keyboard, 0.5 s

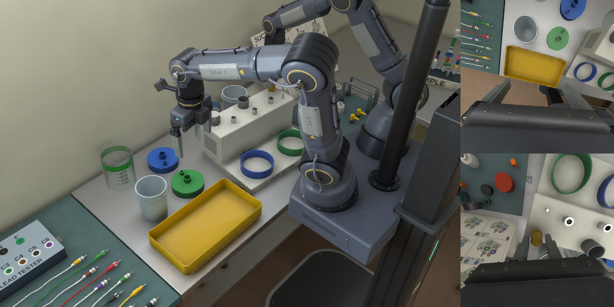R 149 936 1437, 0 100 0, -48 0 -88, 33. L -96 804 956, 1 100 0, 56 -1 83, 110. Base. Camera 1121, 0 66 75, 100 0 0

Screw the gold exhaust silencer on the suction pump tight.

R> q46
